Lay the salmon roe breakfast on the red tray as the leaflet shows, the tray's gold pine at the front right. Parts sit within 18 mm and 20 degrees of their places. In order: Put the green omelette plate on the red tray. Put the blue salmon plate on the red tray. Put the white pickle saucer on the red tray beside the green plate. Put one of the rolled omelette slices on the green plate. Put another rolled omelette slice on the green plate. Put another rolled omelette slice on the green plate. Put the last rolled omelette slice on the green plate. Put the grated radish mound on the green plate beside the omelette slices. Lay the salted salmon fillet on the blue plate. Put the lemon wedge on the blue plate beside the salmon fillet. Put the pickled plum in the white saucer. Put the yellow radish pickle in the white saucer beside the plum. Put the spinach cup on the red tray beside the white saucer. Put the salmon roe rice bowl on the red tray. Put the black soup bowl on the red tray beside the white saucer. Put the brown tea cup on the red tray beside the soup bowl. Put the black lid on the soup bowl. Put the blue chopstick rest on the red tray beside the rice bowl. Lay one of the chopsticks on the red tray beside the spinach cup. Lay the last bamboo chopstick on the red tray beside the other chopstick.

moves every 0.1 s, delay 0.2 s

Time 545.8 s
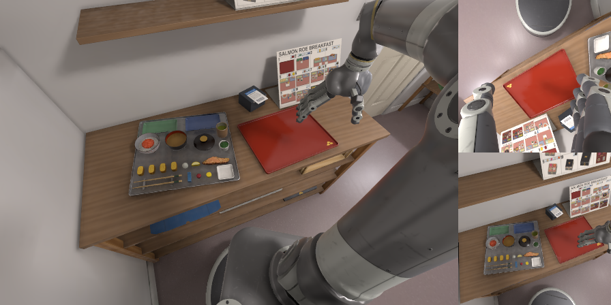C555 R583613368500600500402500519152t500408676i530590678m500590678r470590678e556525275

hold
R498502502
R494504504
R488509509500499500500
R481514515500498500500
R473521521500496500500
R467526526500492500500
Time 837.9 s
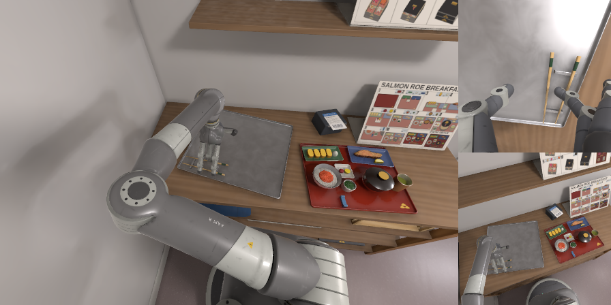C555 R482676378500600500478500402080t500447676i530625656m500550678r470624657e454592284

R495508501
R494513502
R494515502
R497514501
R499511500
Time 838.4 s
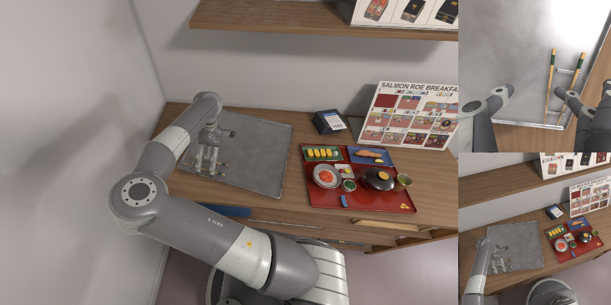C555 R480681378500600500478500402080t500447676i530625656m500550678r470624657e454594285

R500507500
R501503500
R501501502
R501500506
R502500509
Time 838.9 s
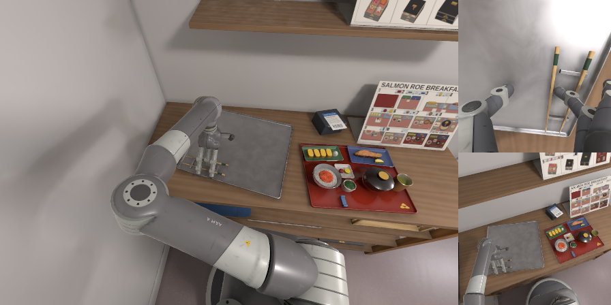C555 R479685379500600500478500402080t500447676i530625656m500550678r470624657e453597285

R503500510
R502500507
R501500503
hold
hold
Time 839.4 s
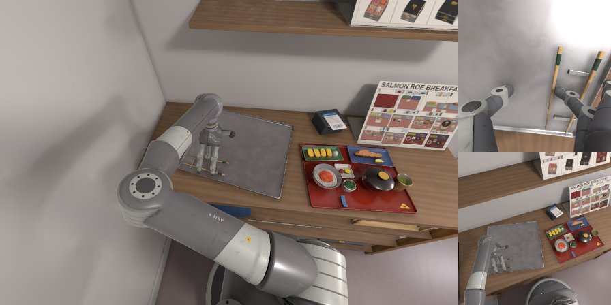C555 R480685383500600500478500402080t500447676i530625656m500550678r470624657e454598289

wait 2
R500498500t500509494m500492493
R499497500t500512489m500488487
R497496499t500512487m500487484e499502498
R496495498t500513487m500488489
R493496496t500510491m500489494
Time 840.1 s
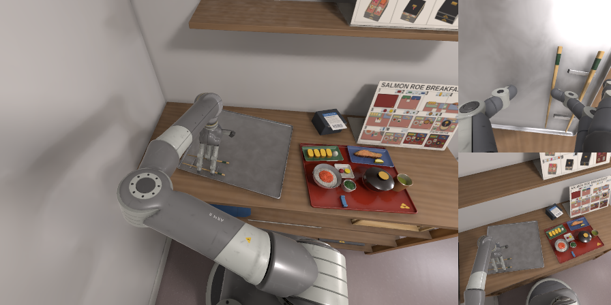C555 R480684383500600500478500402060t500456669i530625656m500539669r470624657e454598289

R491498495500501500500m500490498
R491499494t500503498m500488499
R491499495t500502500m500495500
R491499495500501500500t500504502m500495500
R491500495t500507501m500497500
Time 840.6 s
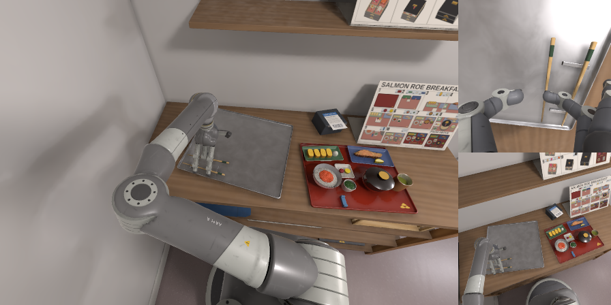C555 R476683380500600500477500403031t500468656i530625656m500523660r470624657e453598286

R491500495
R491499495500501500500t500505500
R491499495t500504500
R491499495t500504500
R492500496t500500499i500499501m500498499
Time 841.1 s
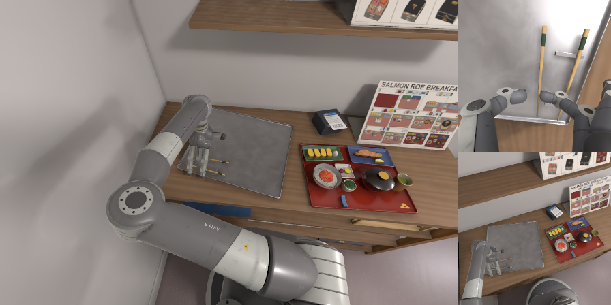C555 R470682378500600500476500403021t500475658i530625656m500519660r470624657e452598282

R494500497t500501498i500494505m500496498r500495505
R497500498t500500499i500499501m500499499r500501500
Rt500502499i500496503m500497499r500496503
Rt500502501i500503498m500502501r500502498
Rr500503497
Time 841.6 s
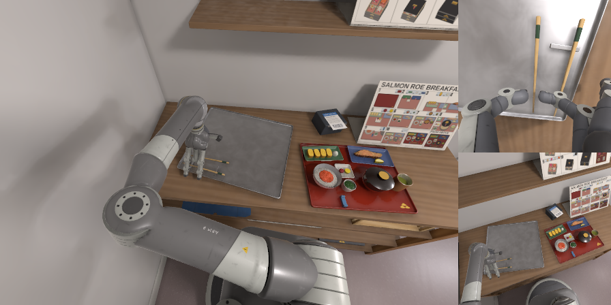C555 R467682376500600500476500403016t500477657i530622659m500517659r470623658e451599279

Rt500501501r500503497
Rr500505496
Rr500505496
R502503499r500503497
R504508499r500503497
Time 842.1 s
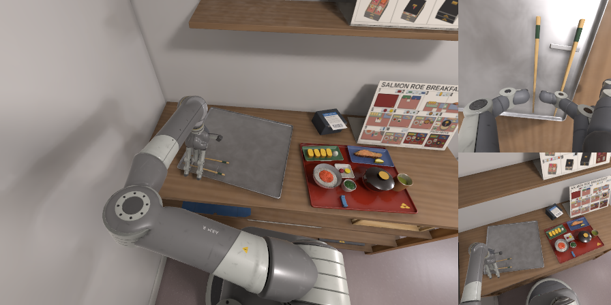C555 R467682376500600500476500403016t500479658i530625657m500518660r470620661e451599279

R504512499
R504512499
R502511499
R501509499
R501506500
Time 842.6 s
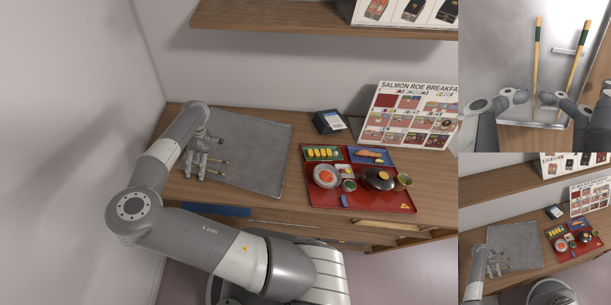C555 R469687375500600500476500403016t500479658i530625657m500518660r470624657e451601280

R500503500
R500501500
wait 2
Rt500505500m500496501
hold
Rt500505500m500495500
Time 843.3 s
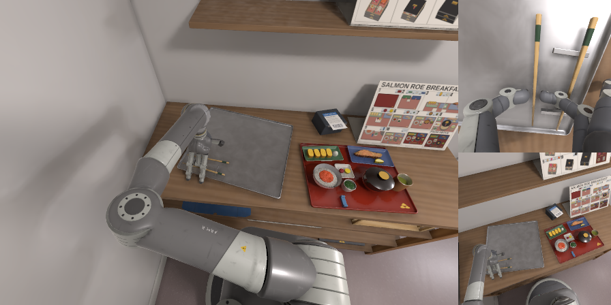C555 R469690375500600500476500403016t500479658i530625657m500518660r470624657e450603280

Rt500504500m500494500
Rt500504500m500495500
Rt500504500m500495500
Rt500504500m500495500
Rt500504500
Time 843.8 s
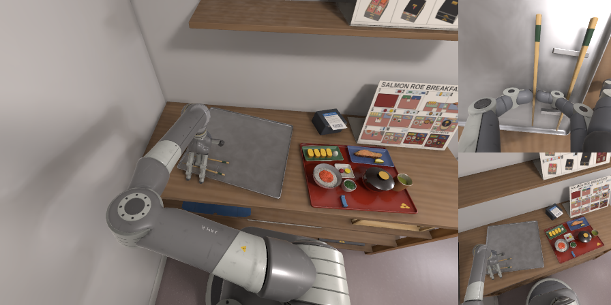C555 R469690375500600500476500403003t500485658i530625657m500511660r470624657e450603280

Rt500500499m500497498r500499501
Rt500502497i500496504m500495496r500493506
Ri500493506
Rt500503498i500492507m500495497r500492506
Ri500492506m500495498r500492506
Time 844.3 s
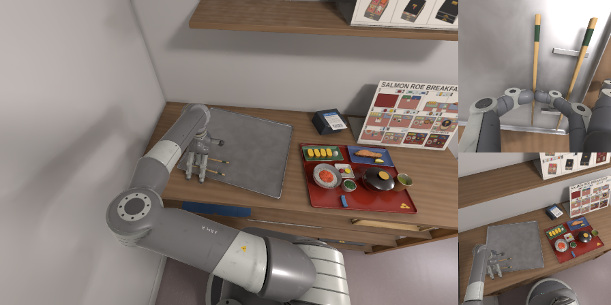C555 R469690375500600500476500403000t500487658i530623658m500509660r470621660e450603280

R500499500i500495504r500492506
R500497500i500496503r500492505
R500493500i500495503r500492505
R500489500i500498501r500493505
R501482500i500499500r500492504
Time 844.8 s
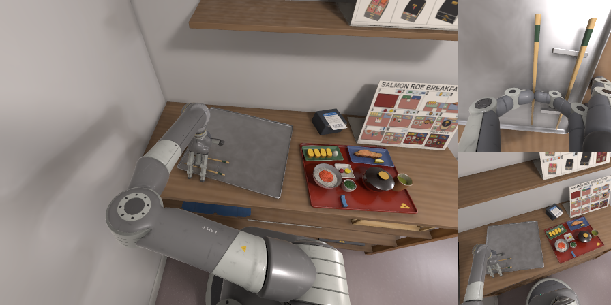C555 R469689375500600500476500403000t500486658i530613667m500508660r470609669e450602280

R502472500i500496502r500495503
R507463497i500494503r500498501
R516455494i500493504r500499500e507470495
R529457490i500494503e509468495
R543466485499499500500e510468495
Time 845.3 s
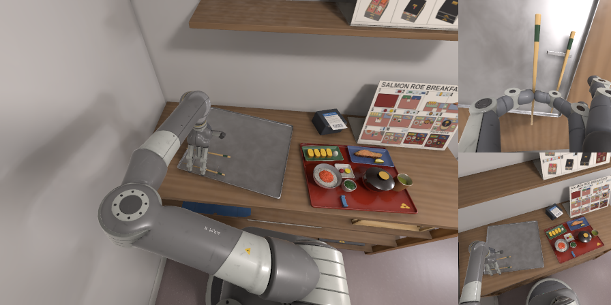C555 R471674374500600500476500403000t500486658i530606671m500508660r470602673e452594278

R553478482499498500500e511471497
R557488481500498500500e511476500
R558495480500498500500
R559498479499498500500
R560500479499498499500
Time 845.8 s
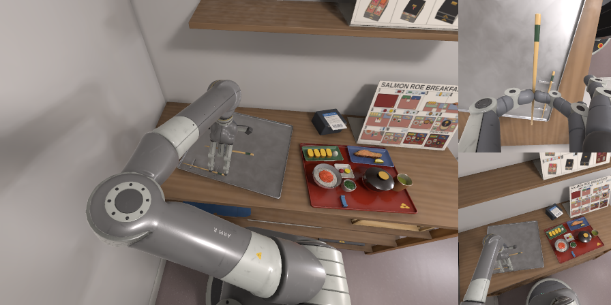C555 R497660365499600501478501402000t500486658i530601673m500508660r470600673e457577276

R560501480
R559500479500498499500
R560500479
R560500480499499500500
R559500480499498499500
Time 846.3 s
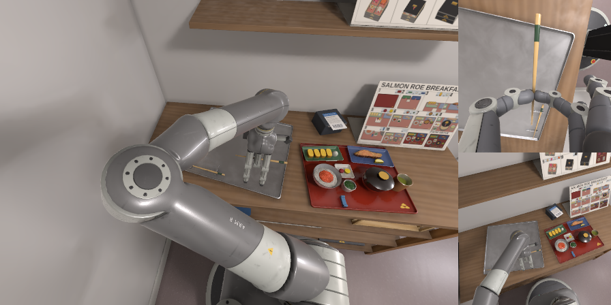C555 R530660354498600501482500402000t500486658i530601673m500508660r470600673e466566282

R559500479500498499500
R559500479500498499500
R560500480e538481527
R560500480500499499500e543482526
R559500479500498500500
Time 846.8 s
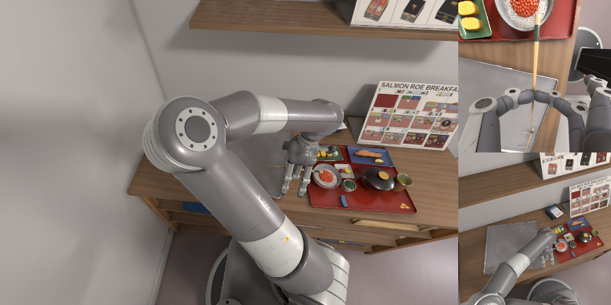C555 R563660342498600500486500401000t500486658i530601673m500508660r470600673e482556296

R559500479500498499500
R559499481500498499500
R558499480
R558500480500499499500e542507529
R556502481500498499500e540515533
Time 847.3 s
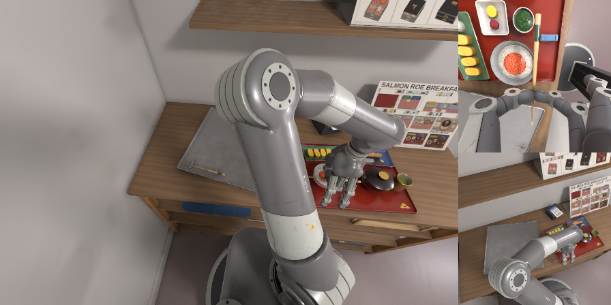C555 R595660331497600500490500401000t500486658i530601673m500508660r470600673e509546309

R554505482e546510525
R552511482500499499500
R548517483
R537527487500499499500
R526535491
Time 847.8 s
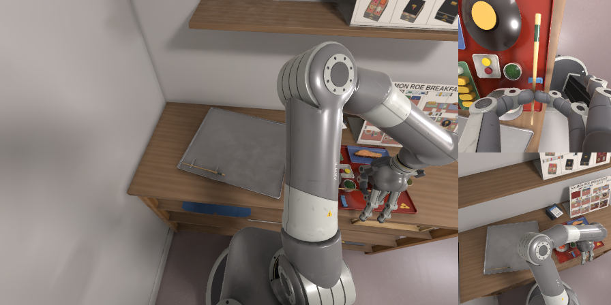C555 R625664320496600500493500400000t500486658i530601673m500508660r470600673e536550323

R514533495
R504526499
R499516501
R499507500
R499502500
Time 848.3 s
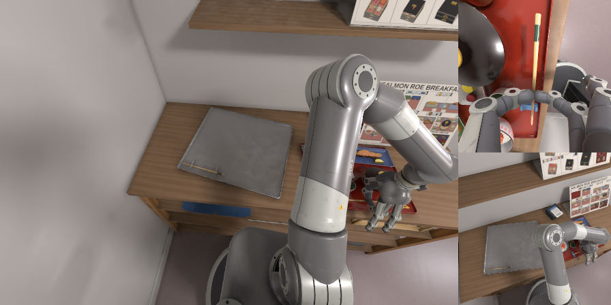C555 R635680316496600500494500400000t500486658i530601673m500508660r470600673e554559330

hold
hold
hold
R501503500
R500507500
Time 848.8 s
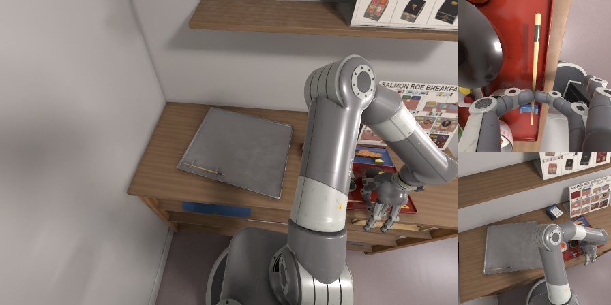C555 R634681317497600500493500400000t500486658i530601673m500508660r470600673e553560331

R500509500
R500509499
R500508500
R500507500
R500505500
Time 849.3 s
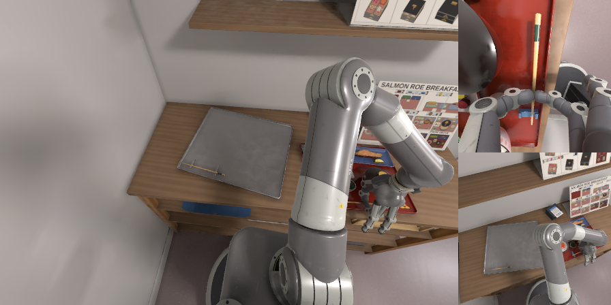C555 R634685316497600500493500400000t500486658i530601673m500508660r470600673e555562332

R500503500
hold
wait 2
Rt500502499m500498499
Rt500499500m500499500
Rt500498500m500502500
